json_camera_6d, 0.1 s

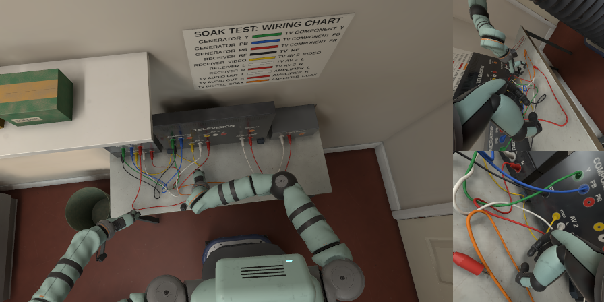R -94 121 1210, 20 22 95, -26 -93 27, 7, tips 15 26 90, 15 54 90, 5 37 61. L -350 230 1073, -16 -10 98, -92 38 -11, 8, tips 15 -25 91, 15 -54 92, 5 -37 62. Base. Camera 1218, 0 -28 -96
{"right": {"position": [-0.094, 0.121, 1.210], "rotation": [-0.946, 0.298, 0.129, -0.256, -0.929, 0.269], "gripper": 0.007, "thumb": [0.015, 0.026, 0.090], "index": [0.015, 0.054, 0.090], "middle": [0.005, 0.037, 0.061]}, "left": {"position": [-0.350, 0.230, 1.073], "rotation": [0.365, 0.918, 0.153, -0.917, 0.383, -0.112], "gripper": 0.008, "thumb": [0.015, -0.025, 0.091], "index": [0.015, -0.054, 0.092], "middle": [0.005, -0.037, 0.062]}, "base": [0.000, 0.000, 0.000]}

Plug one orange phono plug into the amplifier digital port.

{"right": {"position": [-0.093, 0.113, 1.187], "rotation": [-0.946, 0.297, 0.131, -0.255, -0.929, 0.269], "gripper": 0.005, "thumb": [0.015, 0.028, 0.090], "index": [0.015, 0.052, 0.090], "middle": [0.005, 0.037, 0.058]}, "left": {"position": [-0.350, 0.230, 1.073], "rotation": [0.365, 0.918, 0.153, -0.917, 0.383, -0.112], "gripper": 0.008, "thumb": [0.015, -0.024, 0.091], "index": [0.015, -0.054, 0.092], "middle": [0.005, -0.037, 0.062]}, "base": [0.000, 0.000, 0.000]}
